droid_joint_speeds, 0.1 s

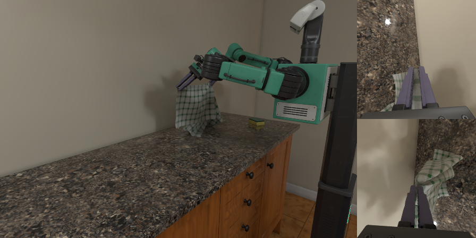R joints 102 46 -83 108 73 -80 -28, 587 -126 293, 59 9 -80, -80 0 -59, 5. L joints 104 27 -94 97 57 -111 -18, 580 168 290, 50 55 -67, 80 -1 60, 12. Torso joints 828. Camera -171 1014 405, 65 -72 -24, -75 -67 0

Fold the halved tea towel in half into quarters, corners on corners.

[0.05, 0.19, 0.12, 0.58, 0.48, -0.39, 0.34, 0.92, 0.55, 0.36, -0.39, 0.81, 0.98, -0.05, 0.40, 0.93, 0.007]
